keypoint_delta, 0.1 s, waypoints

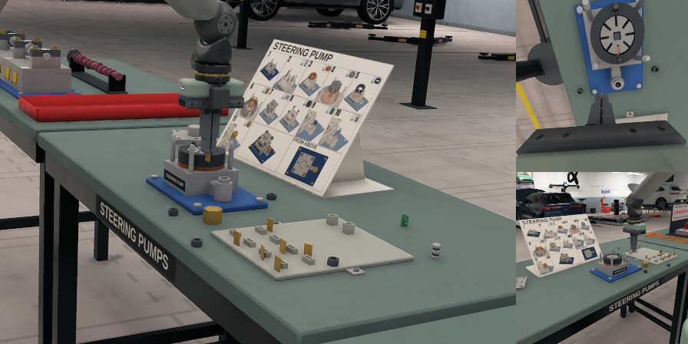R -65 347 1497, 1 100 0, 89 0 45, 1. Base. Camera 460, 2 25 97, 100 -7 0

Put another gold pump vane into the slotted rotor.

R491490550502500502494500498
